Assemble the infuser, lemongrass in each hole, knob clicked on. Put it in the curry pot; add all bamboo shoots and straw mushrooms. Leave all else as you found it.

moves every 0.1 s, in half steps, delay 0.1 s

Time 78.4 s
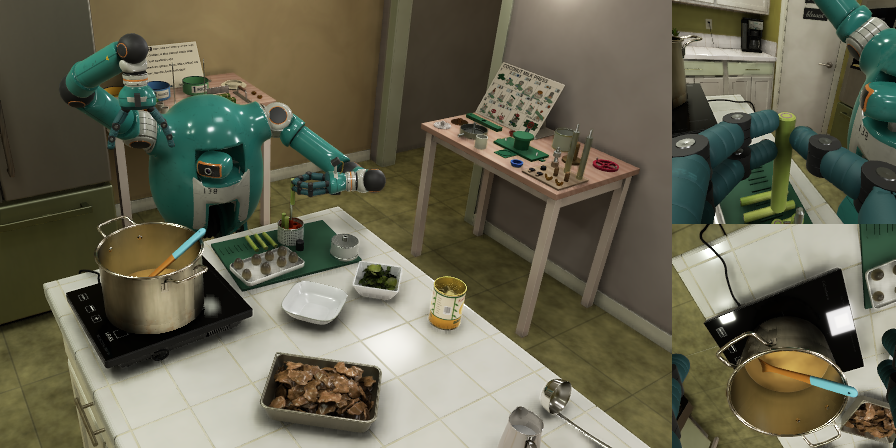C530 R383676644503599488596500527126t500425646i512574647m488574647e330659688 L482728696400504493493496600007t500513645i512489646m488488646e526753769

L506500502493506505500
hold
L500500500500502500500
hold
hold
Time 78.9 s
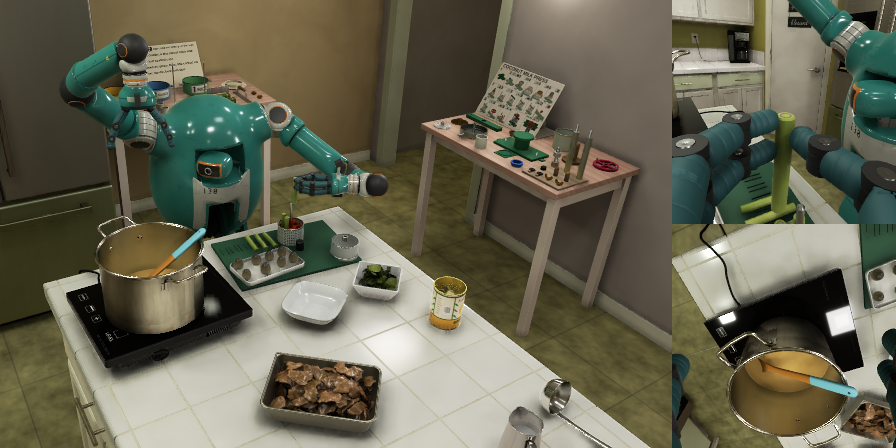C530 R382676645503599488596500527126t500425646i512574647m488574647e330659688 L483727696400500498498500600007t500512645i512488647m488488646e524753765

L500512500502500501500
L500526500
L499544502503500503500
L499558502e495522515
L498562499
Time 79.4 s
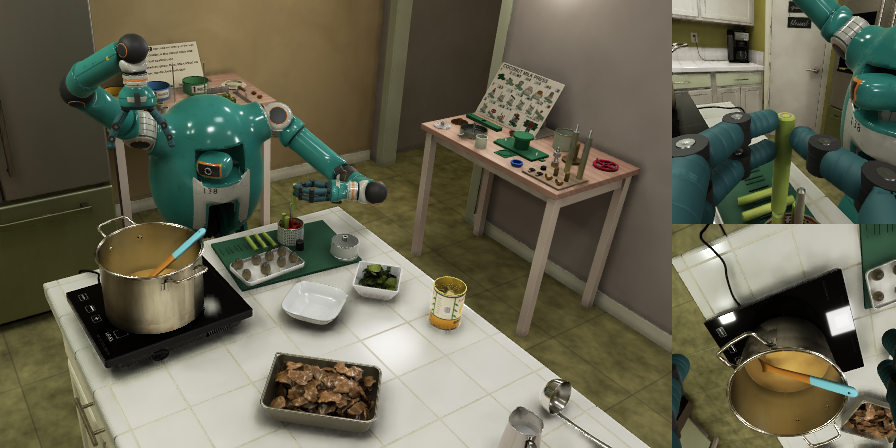C530 R382676644503599488596500527126t500425646i512574647m488574647e330659688 L483734696400499498498498600007t500512645i512488647m488488646e523756766

L500558500
L500548500
L500540500
L500528500
L500518500
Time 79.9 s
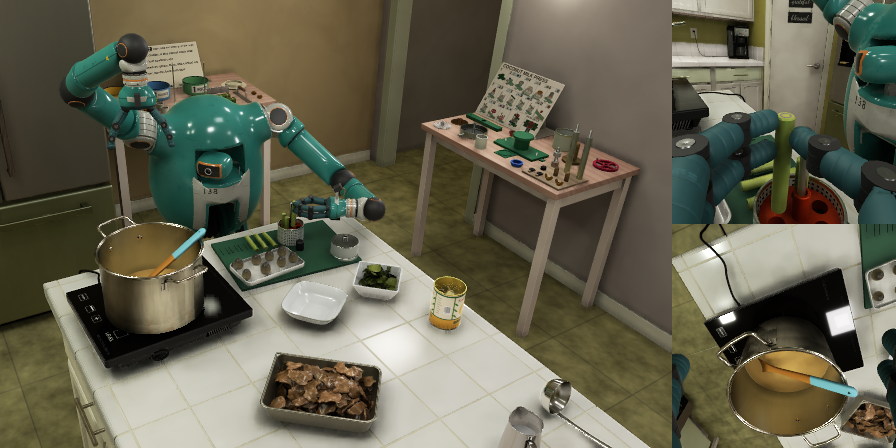C530 R382676645503599488596500527126t500425646i512574647m488574647e330659688 L483748696400499498498498600007t500512645i512488647m488488646e521761768

hold
hold
L500500500
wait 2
L501502498
L501504498
L501508498
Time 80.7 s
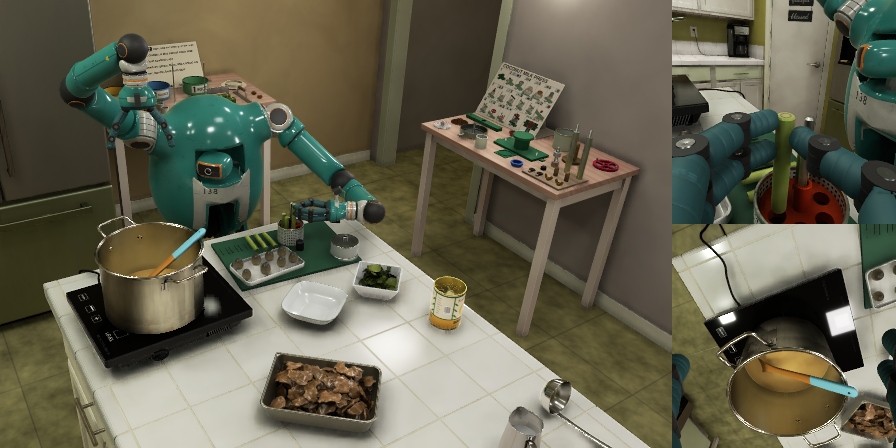C530 R382676644503599488596500527126t500425646i512574647m488574647e330659688 L483750696400499498498498600007t500512645i512488647m488488646e521762768

L503512500
L503516500
L501520498
L500524500
L500526500
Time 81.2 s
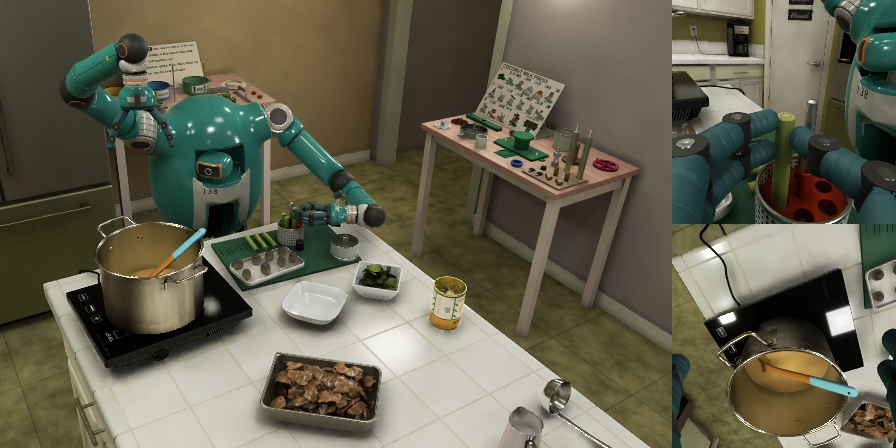C530 R383676645503599488596500527126t500425646i512574647m488574647e330659688 L483754696400499498498498600007t500512645i512488647m488488646e520763768

L500524500
L500518500
hold
hold
hold
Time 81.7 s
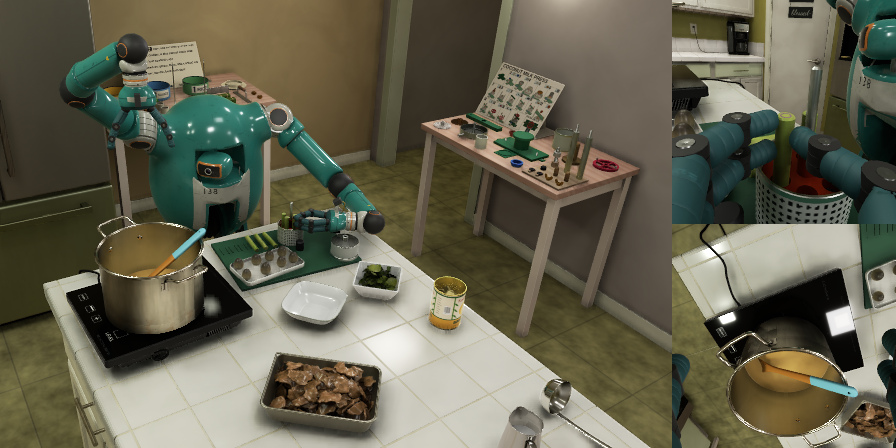C530 R383676644503599488596500527126t500425646i512574647m488574647e330659688 L483759696400499498498498600007t500512645i512488647m488488646e519764768

L500500500t500496498i500503499m500503499
Lt500499500i500501500m500501500
Lt500502500i500498500m500498500
Lt500503500i500497500m500497500
Lt500503500i500497500m500497500
Lt500502500
Li500497500m500498500
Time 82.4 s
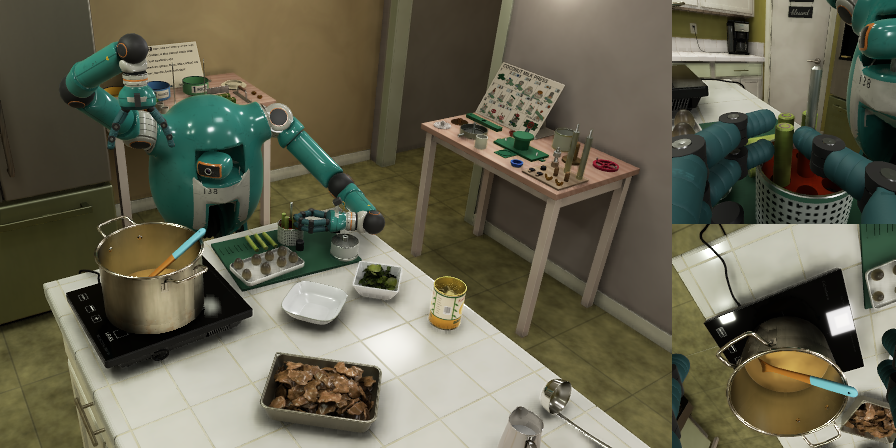C530 R382676644503599488596500527126t500425646i512574647m488574647e330659688 L483759696400499498498498600012t500515645i512486647m488486647e519764768

Lt500501500
L500494500
L500482500t500501500
L500460500
L500438500
L499428502503498500500
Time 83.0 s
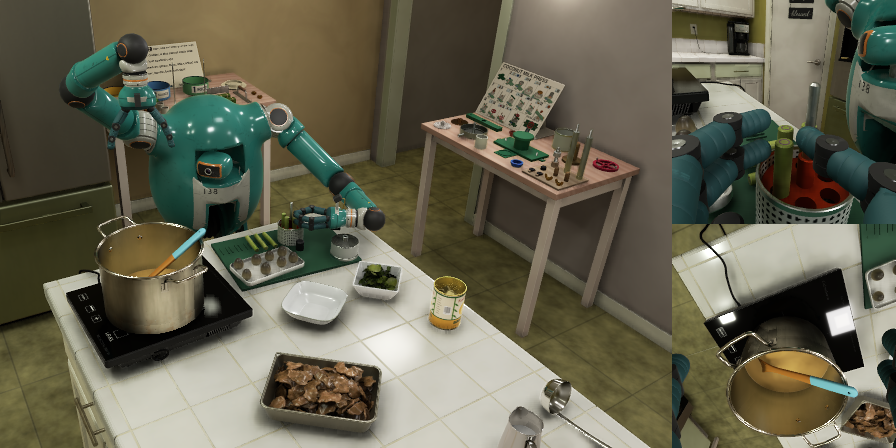C530 R383676644503599488596500527126t500425646i512574647m488574647e330659688 L483754696400499498498498600017t500517645i512483647m488484647e520763768

L496434499505494497500i500501499
L491450498508490494500
L487474497513484490500
L483492496520478488500
L480498496523476485500e524484539
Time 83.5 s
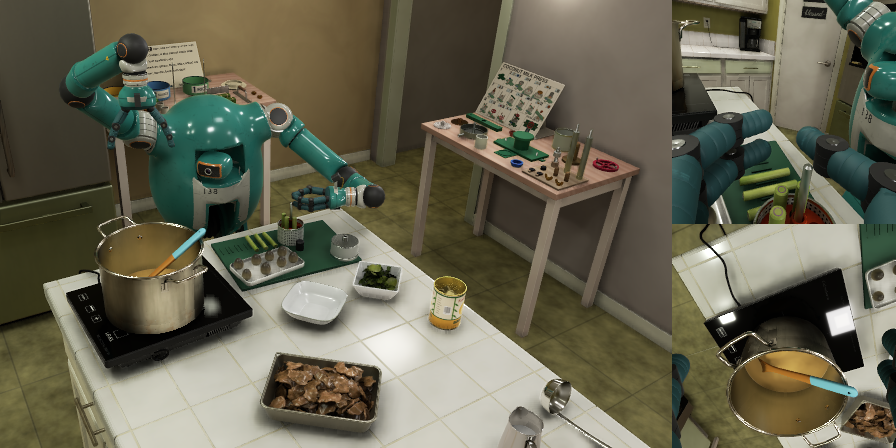C530 R382676644503599488596500527126t500425646i512574647m488574647e330659688 L482740696400503492492493599016t500517645i512484646m488484647e524758771

L478502495523476483500e526478538
L480502493521476484500
L480504493523476485500
L480502493523476485500
L478502495521476484500
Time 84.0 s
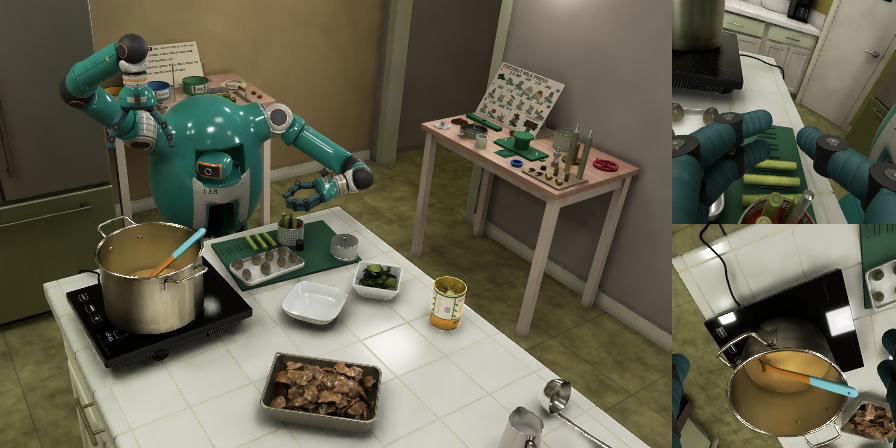C530 R383676644503599488596500527126t500425646i512574647m488574647e331660688 L476740693407523471465474590016t500517645i512484646m488484647e530753780

L478500495521476484500
L480502493524476484500
L478502492524476484500
L478502492521476484500
L477502493521476484500
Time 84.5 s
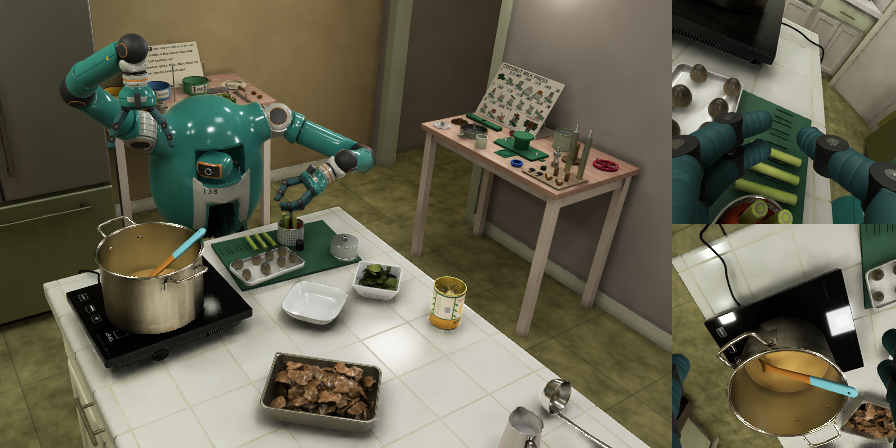C530 R382676645503599488596500527126t500425646i512574647m488574647e330659688 L470742691421545458441464572016t500517645i512484646m488484647e536741783

L477502493524476484500
L478502492524474484500
L478502492521474484500
L478502492521476484500
L478502492524476484500
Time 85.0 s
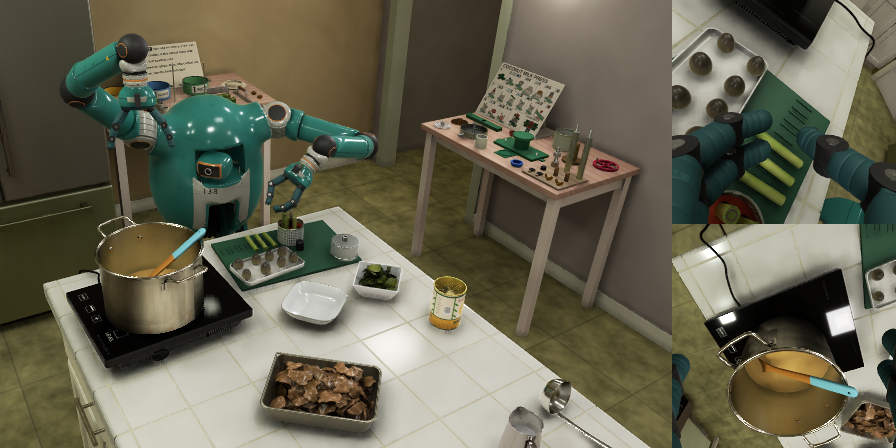C530 R382676644503599488596500527126t500425646i512574647m488574647e331659688 L465743689440565453421462548016t500517645i512484646m488484647e537727776

L478504492524476484500
L480508493523476485500
L482514493523476485500
L485520493523476483500
L485526493523476483500
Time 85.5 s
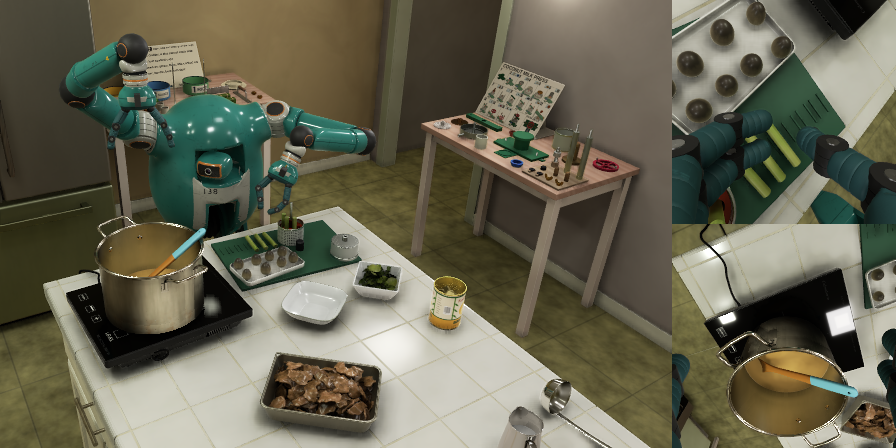C530 R382676644503599488596500527126t500425646i512574647m488574647e331659688 L460745687462582459408467520016t500517645i512484646m488484647e533718762

L485528495523476485500
L485528495523474485500
L487530494523476483500
L488530492523476483500
L487530494521476484500
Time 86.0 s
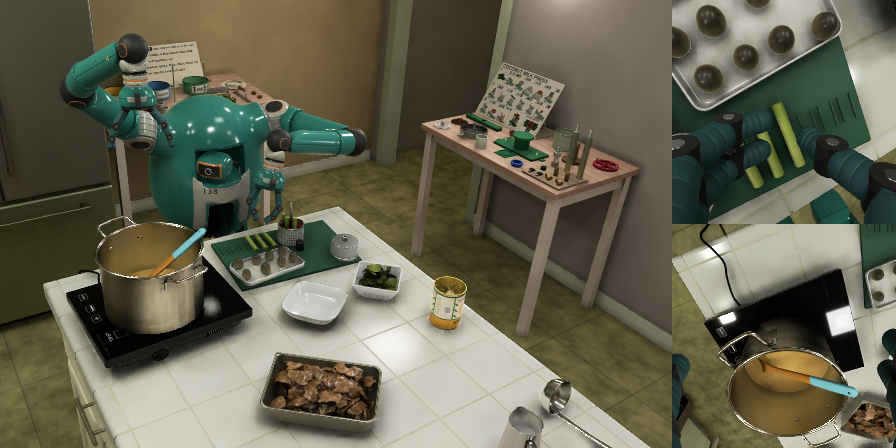C530 R383676645503599488596500527126t500425646i512574647m488574647e331659688 L457753685484595472402481492016t500517645i512484646m488484647e523713747

L487530494521476484500
L487530494524476484500
L487530494524476484500
L488528492521476484500
L490528494520478486500
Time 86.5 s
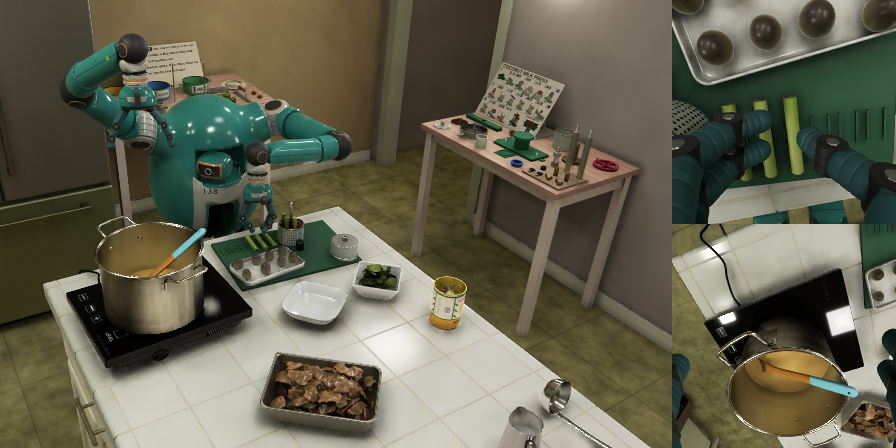C530 R382676645503599488596500527126t500425646i512574647m488574647e331659688 L454762684504600492406501467016t500517645i512484646m488484647e510711734

L490524497518482489500
L493518496512486492500e469494481
L497510497505492494500e482488490
L498502499503498497500
hold
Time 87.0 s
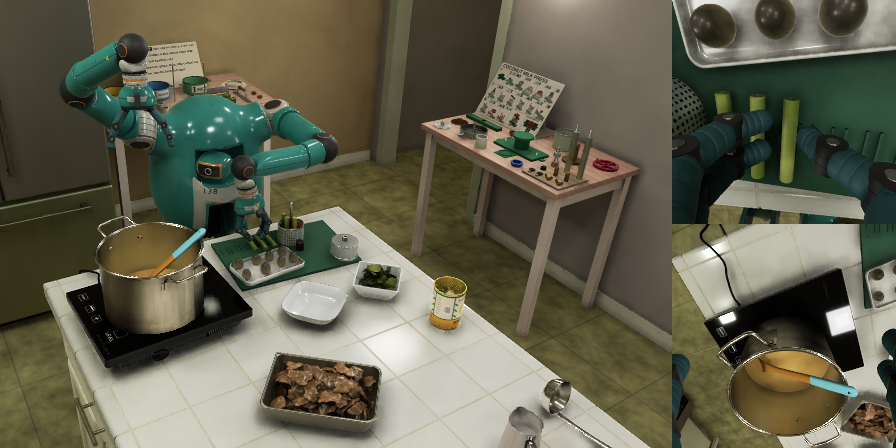C530 R382676645503599488596500527126t500425646i512574647m488574647e330659688 L452767683514599507413516454016t500517645i512484646m488484647e501711727

hold
L500506500
L500512500499500502500
L502520501
L503524500499500502500
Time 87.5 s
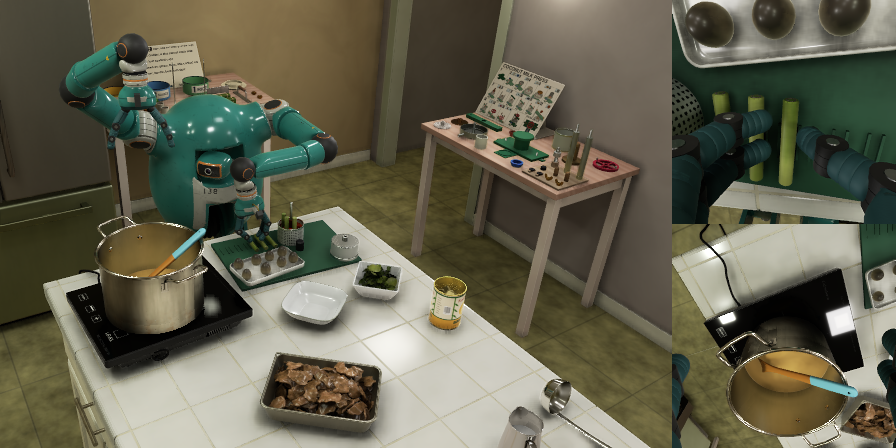C530 R382676645503599488596500527126t500425646i512574647m488574647e330659688 L452768683514599508413516454016t500517645i512484646m488484647e501711727

L501524498
L500520500
L500516500
L500514500
L500512500
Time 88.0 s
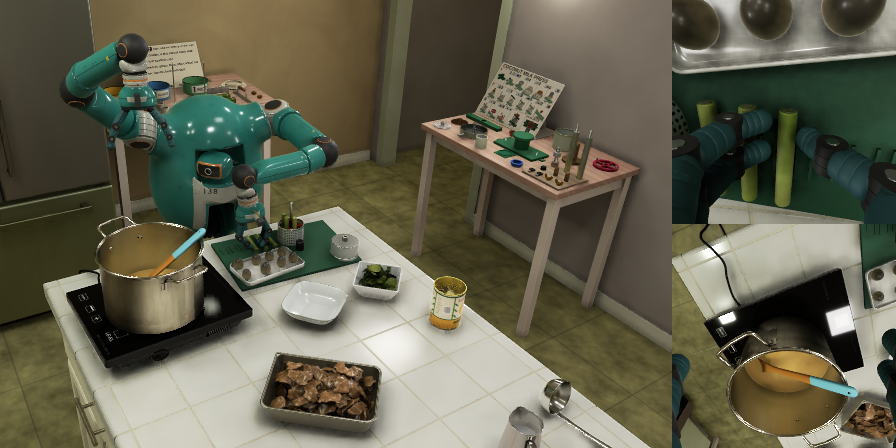C530 R383676644503599488596500527126t500425646i512574647m488574647e330659688 L452774683514599507413515454016t500517645i512484646m488484647e501715727

L500508500
L500504500
L500504500t500501501
hold
Lt500502501
Lt500498501i500503500m500504500
Lt500497501i500504501m500505500
Lt500496501m500505500
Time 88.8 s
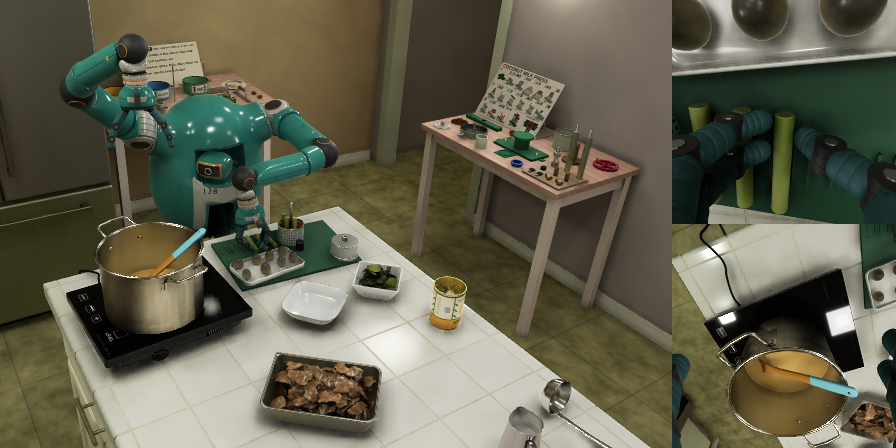C530 R382676645503599488596500527126t500425646i512574647m488574647e330659688 L452776683513599507412515454014t500516645i512484646m488484647e501715727

Lt500496500i500504500m500505500
Lt500499499i500501499m500502499
Lt500495498i500505498m500505498
Lt500490495i500508496m500508496
Lt500487495i500510496m500510496
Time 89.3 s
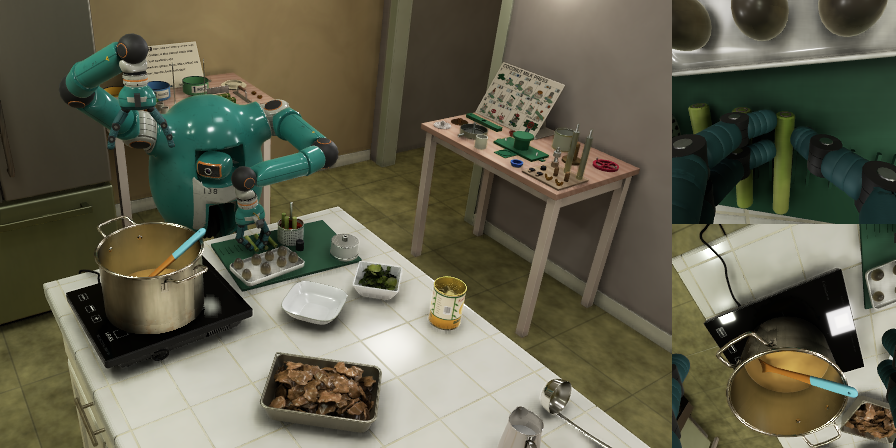C530 R382676644503599488596500527126t500425646i512574647m488574647e331659688 L452776683513599507412515454009t500513645i512487647m488488647e501715727

Lt500488495
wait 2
L502496501
L502488501
L504474498494502500500
L508462499490506502500
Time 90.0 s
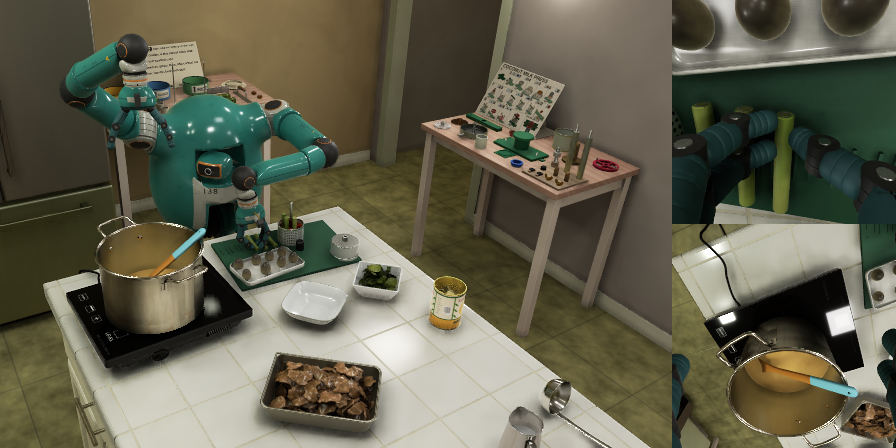C530 R383676644503599488596500527126t500425646i512574647m488574647e330659688 L452775683513599507413515454006t500512645i512488646m488488646e501715727

L517456499482512503500
L525456495476516503500
L531454495472518505500
L531454495469518505500
L531456495469518505500
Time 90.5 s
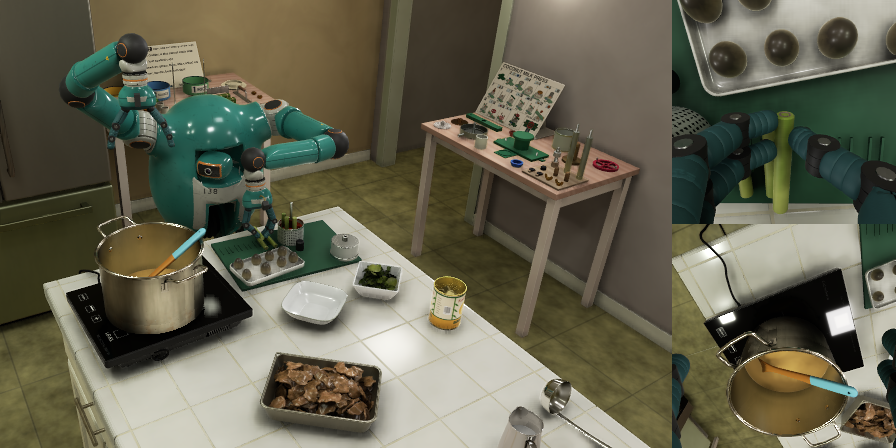C530 R382676645503599488596500527126t500425646i512574647m488574647e330659688 L456764682511599490408506461006t500512645i512488646m488488646e511709734

L531456495469520505500
L532456493469520505500
L534456494468520507500
L532456496468520507500
L531456495469518505500
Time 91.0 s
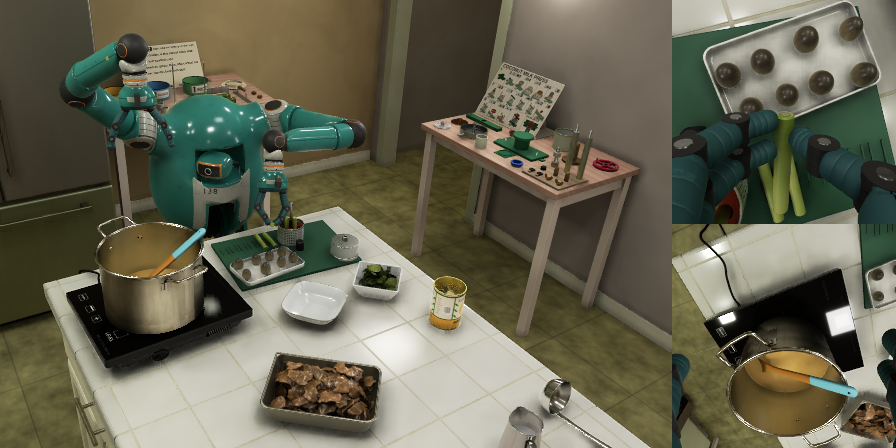C530 R382676644503599488596500527126t500425646i512574647m488574647e330659688 L465750679499590457402491482006t500512645i512488646m488488646e525706750

L532456493469518505500
L532458493469520505500
L530464502469520505500
L525470514466520506500
L522478524466518506500
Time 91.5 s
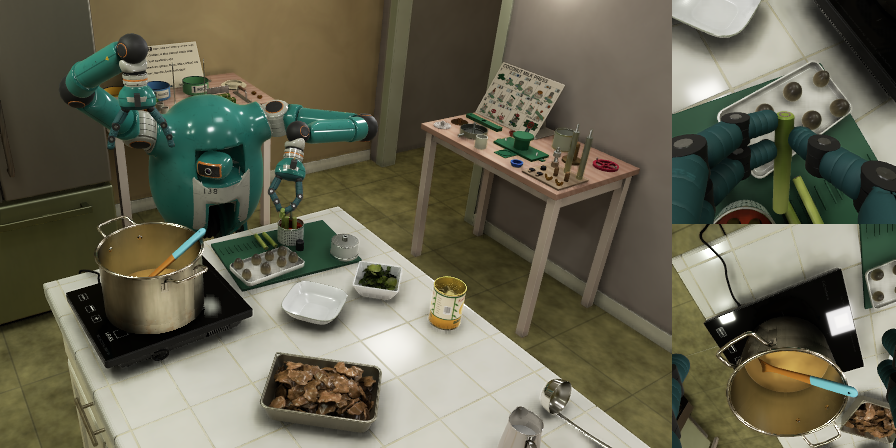C530 R382676644503599488596500527126t500425646i512574647m488574647e330659688 L474738678485573434401483504006t500512645i512488646m488488646e535708768

L518486531469518505500
L514490536469520505500
L516490537468520507500
L517490536468520507500e502484593
L514490533471520507500
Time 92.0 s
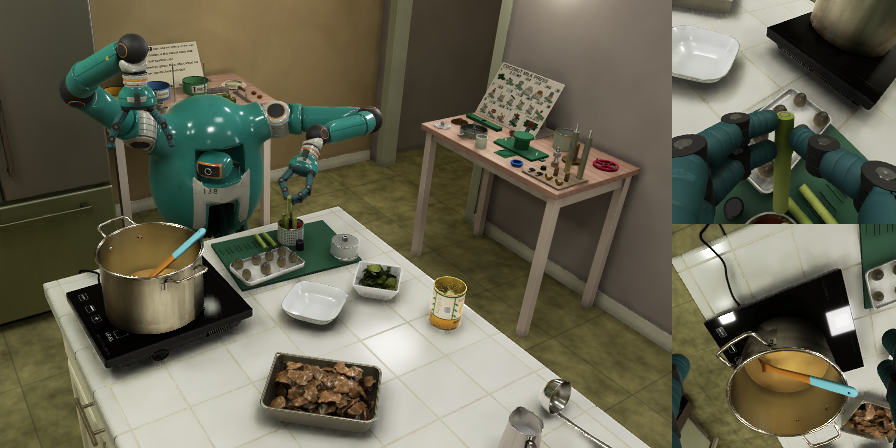C530 R382676644503599488596500527126t500425646i512574647m488574647e330659688 L478733686468549419405483528006t500512645i512488646m488488646e541710794

L509492526478516505500
L507494516485510503500
L505496512487508502500
L504498514487508502500
L505498512487508502500
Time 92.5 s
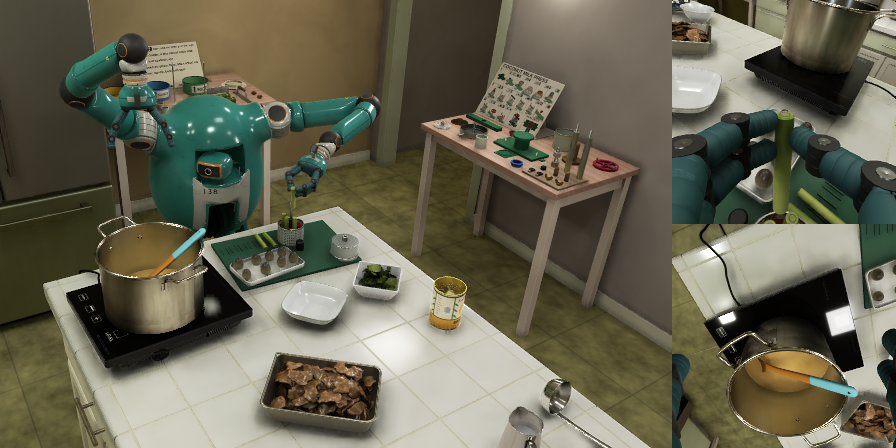C530 R382676644503599488596500527126t500425646i512574647m488574647e330660688 L481731693455531416411487543006t500512645i512488646m488488646e539705809

L507498511487508502500
L507496511487508502500e503550524
L507496514487508502500e500560521
L505494515487508502500e499568523
L505496515487508502500
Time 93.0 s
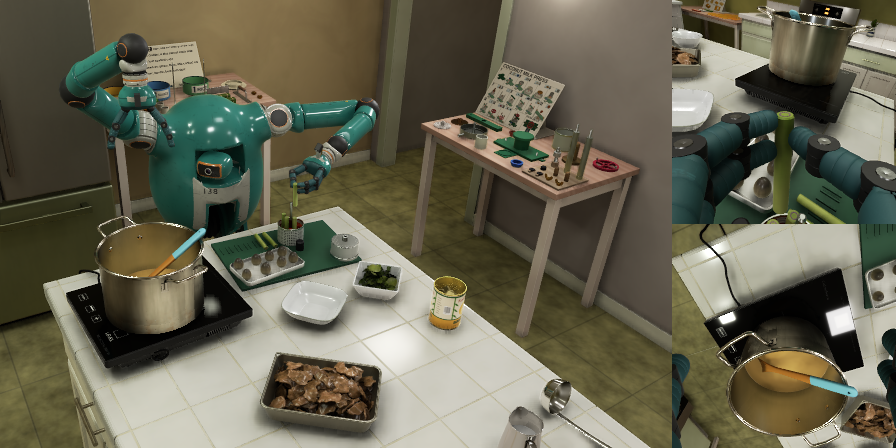C530 R383676645503599488596500527126t500425646i512574647m488574647e330659688 L482729696449520416414491550006t500512645i512488646m488488646e539712815

L509494518482512503500
L513492524475516505500
L515492526476514503500
L510494519483508501500
L505496510492504501500
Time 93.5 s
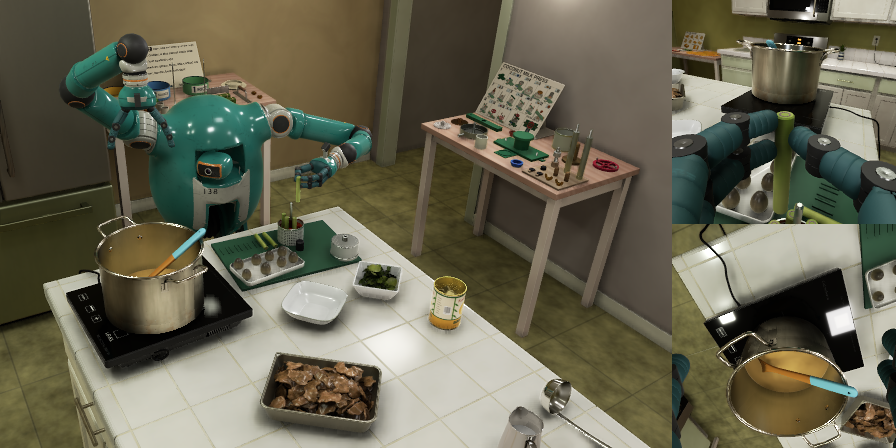C530 R383676645503599488596500527126t500425646i512574647m488574647e330660688 L485727702439503421421498561006t500512645i512488646m488488646e535741820

Lm500510496
hold
hold
L500512500
L498528499498500499500
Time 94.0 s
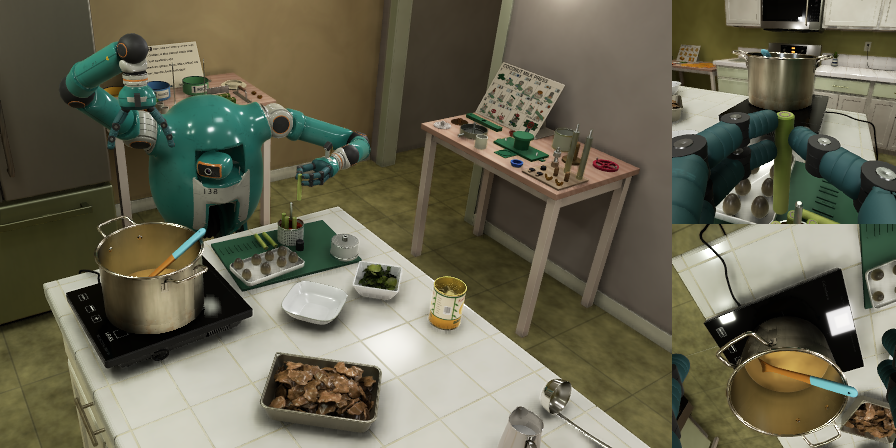C530 R382676644503599488596500527126t500425646i512574647m488574647e330660688 L486727703438500422422500562006t500512645i512488646m488488646e533746820

L498544499
L498556499
L500562500e481536507
L500560500e481532507
L500550500501500498500e480532504
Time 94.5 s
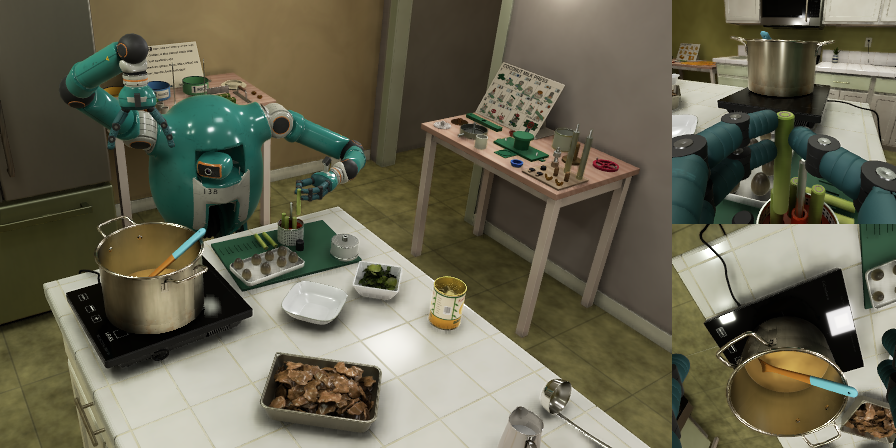C530 R383676644503599488596500527126t500425646i512574647m488574647e331660688 L485741703438500422422501562006t500512645i512488646m488488646e529755822

L500540500e477534502
L500528500e482530500
L500518500e486522498
L500510500
hold
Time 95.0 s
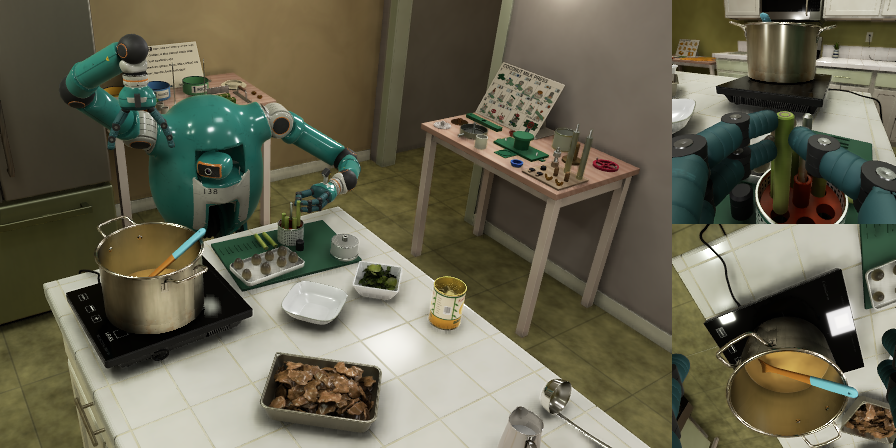C530 R383676644503599488596500527126t500425646i512574647m488574647e331660688 L485750703438501422422501562006t500512645i512488646m488488646e523763822

hold
hold
L500504500
L502508501
L502512501
L500516500
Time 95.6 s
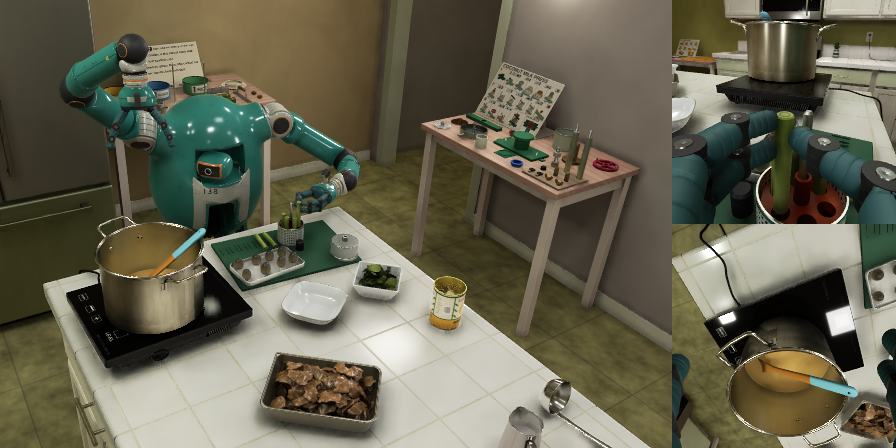C530 R382676644503599488596500527126t500425646i512574647m488574647e330659688 L485751703438501422422501562006t500512645i512488646m488488646e523764822

L500524500
L501530498e479526500
L500528500e474530499
L500522500e479526500
L500514500
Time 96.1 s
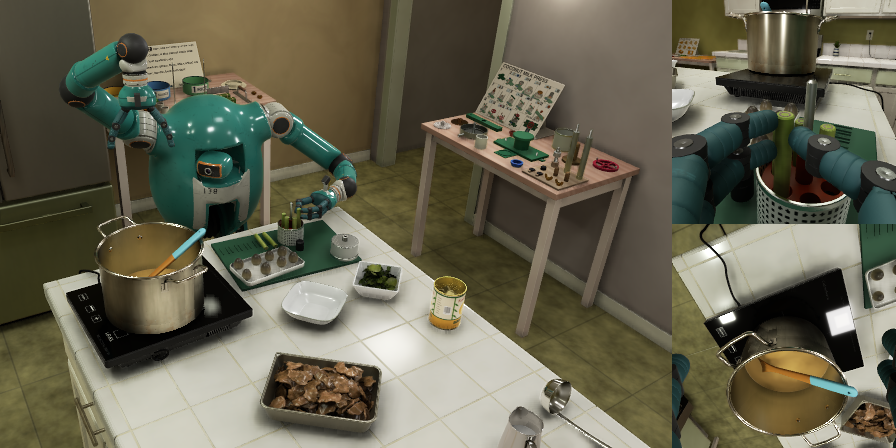C530 R382676645503599488596500527126t500425646i512574647m488574647e330659688 L485756703437501422422501563006t500512645i512488646m488488646e518770822

L500504500
hold
hold
Lt500492497i500506498m500508497
Lt500497499i500502499m500503499
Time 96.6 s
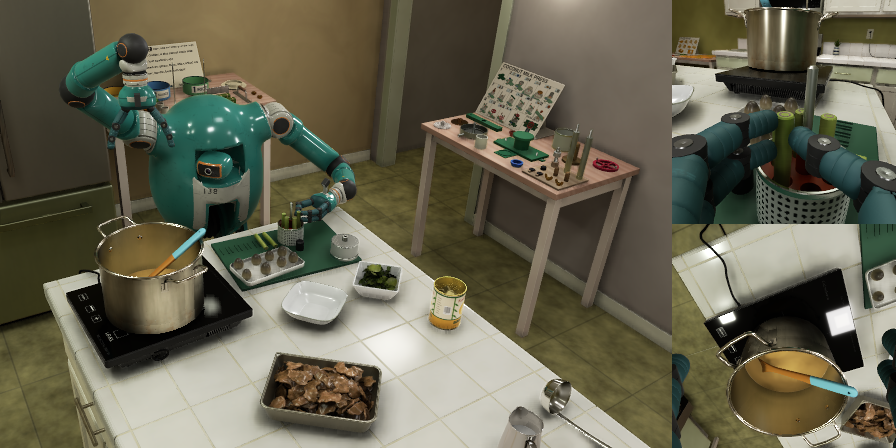C530 R382676645503599488596500527126t500425646i512574647m488574647e330659688 L485759703438501422422501563006t500512645i512488646m488488646e517771822

Lt500501500i500499500m500499500
Lt500502500i500498500m500498500
Lt500503500i500497500m500497500
hold
Lm500498500
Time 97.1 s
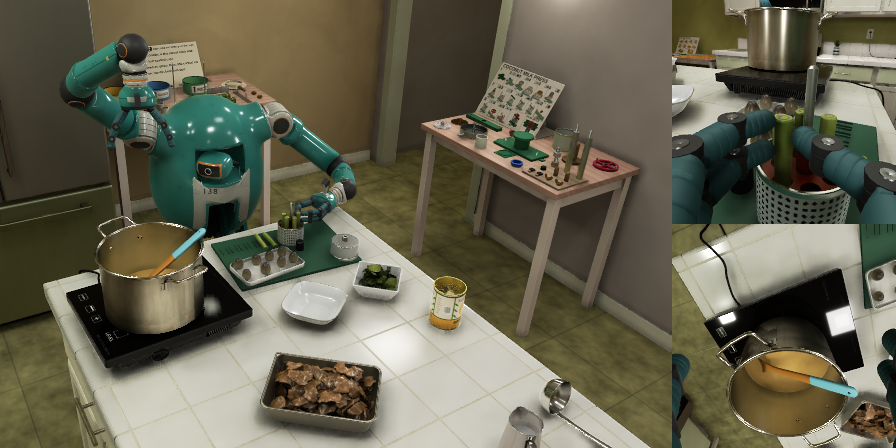C530 R382676644503599488596500527126t500425646i512574647m488574647e330659688 L485759703438501422422501562011t500514645i512486646m488486647e517771822

Lt500502500m500498500
L500498500i500499500
L500488500
L500472500
L500448500
